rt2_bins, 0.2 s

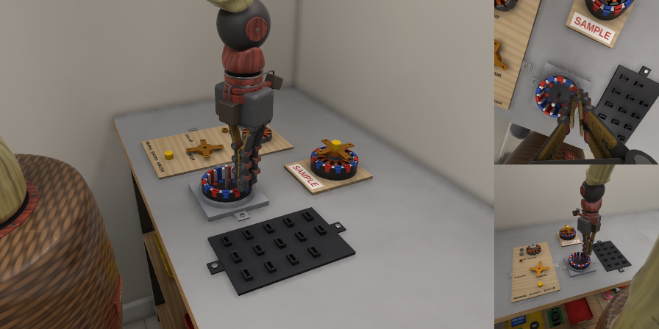R 428 158 60, -1 1 -100, 66 -75 -1, 4. Camera 335 -479 471, 13 85 -51, 99 -16 -1

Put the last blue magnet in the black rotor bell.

0 128 128 128 128 128 128 219
